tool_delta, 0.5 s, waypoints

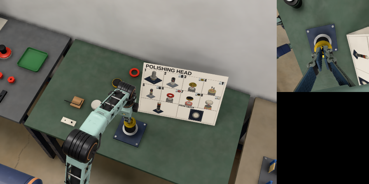R -48 1447 642, 1 100 1, 30 -1 95, 7. Base. Camera 1614, 0 88 48, 100 0 0

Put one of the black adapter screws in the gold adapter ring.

R502500514499500500498
